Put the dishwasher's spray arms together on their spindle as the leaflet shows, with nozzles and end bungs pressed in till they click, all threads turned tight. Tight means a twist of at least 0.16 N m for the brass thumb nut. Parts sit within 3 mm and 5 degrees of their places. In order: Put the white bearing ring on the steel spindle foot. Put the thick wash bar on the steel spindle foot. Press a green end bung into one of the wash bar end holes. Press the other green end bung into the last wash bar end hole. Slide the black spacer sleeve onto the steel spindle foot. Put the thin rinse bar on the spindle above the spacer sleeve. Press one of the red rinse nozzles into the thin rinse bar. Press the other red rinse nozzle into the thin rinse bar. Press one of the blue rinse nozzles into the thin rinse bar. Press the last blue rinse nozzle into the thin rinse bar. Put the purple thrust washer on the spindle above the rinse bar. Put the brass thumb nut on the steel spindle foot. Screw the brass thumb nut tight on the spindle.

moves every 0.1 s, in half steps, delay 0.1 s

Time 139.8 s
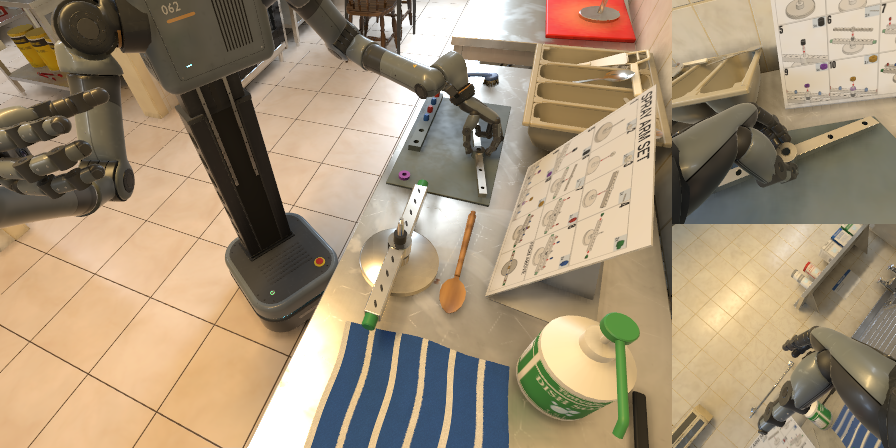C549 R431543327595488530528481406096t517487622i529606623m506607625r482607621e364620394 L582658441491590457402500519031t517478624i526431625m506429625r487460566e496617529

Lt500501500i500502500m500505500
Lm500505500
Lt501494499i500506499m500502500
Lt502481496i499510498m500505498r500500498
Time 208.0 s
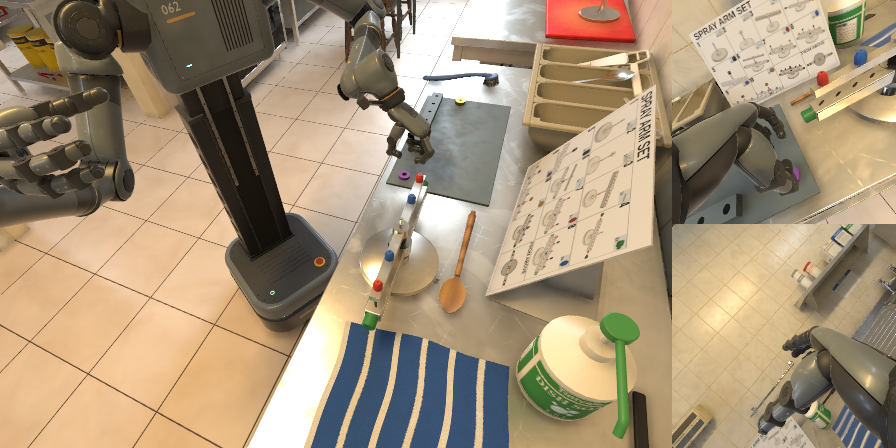C549 R431543328595489531528481406096t517487622i529606623m506607625r482607621e364620394 L530647423490598480408499540021t518480607i526427609m506456574r487460566e513600532

L499552520
L499538506
L500518500
L500506500
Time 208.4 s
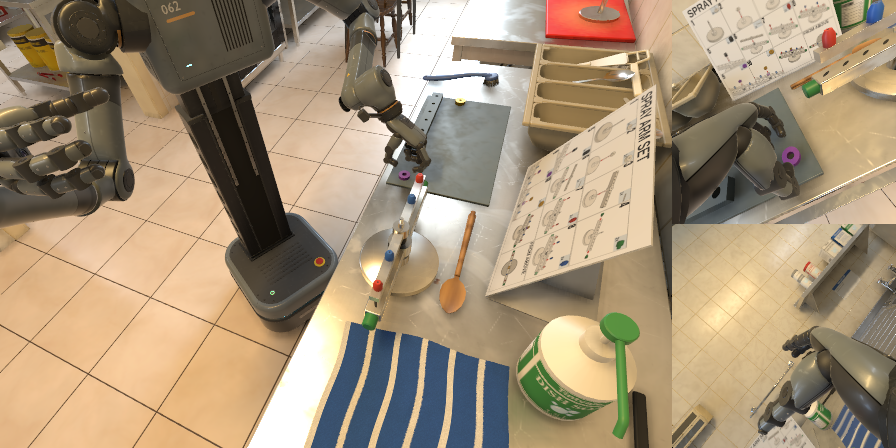C549 R431543327595489530528481406096t517487622i529606623m506607625r482607621e364620394 L530658426490597480408498539024t517482608i526426609m506456575r487460567e509601537

hold
hold
hold
L500512498
L500526498
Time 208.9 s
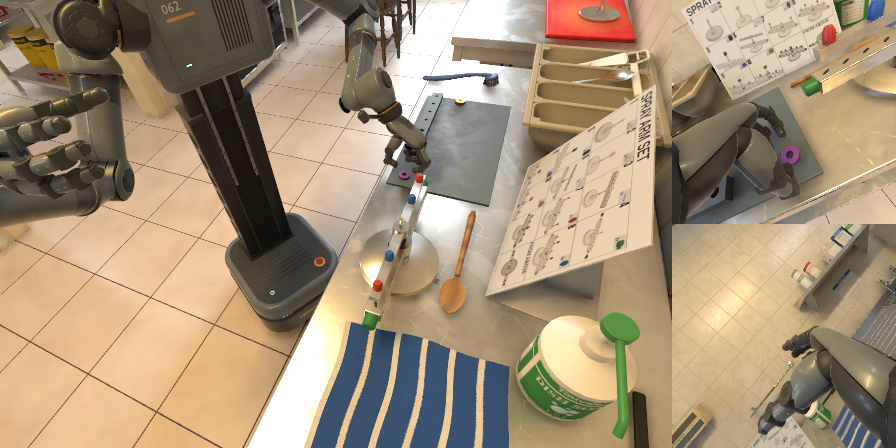C549 R431543327595489530528481406096t517487622i529606623m506607625r482607621e364620394 L530658426490597480408498539024t517482608i526426609m506456575r487460567e509601537

L500528500
L498522500
L498512500
L500504500
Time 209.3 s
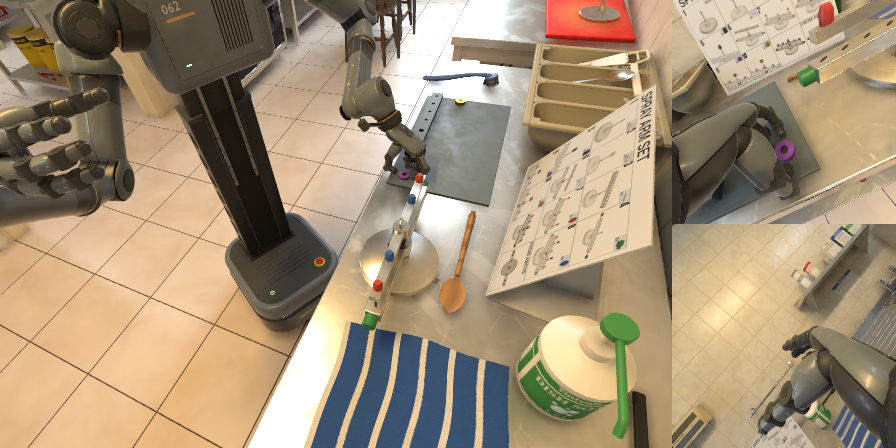C549 R431543327595489530528481406096t517487622i529606623m506607625r482607621e364620394 L530663426490597480408498539024t517482608i526426609m506456575r487460567e508603536

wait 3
L500502502
hold
L500502500
hold
hold
Lt500495500i500505500
hold
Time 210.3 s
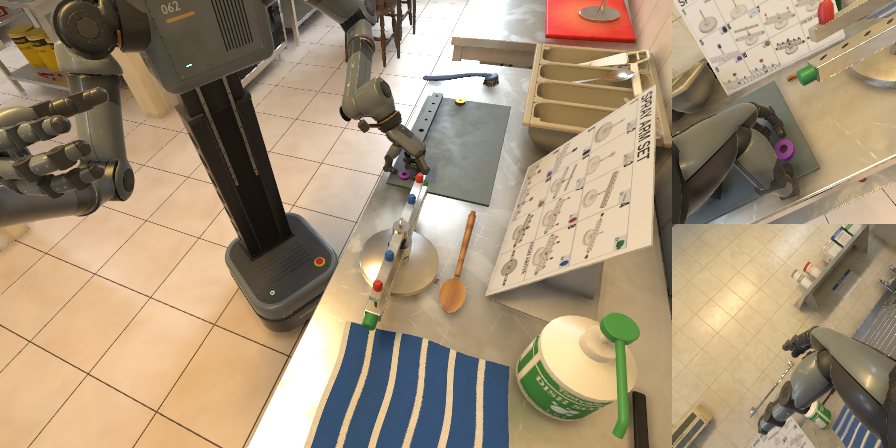C549 R431543327595488530528481406096t517487622i529606623m506607625r482607621e364620394 L530664426490597480408498539024t517482608i526426609m506456575r487460567e507604536

Li500505500
Li500505500
Lt500498500i500505500
Lt500498500i500505500
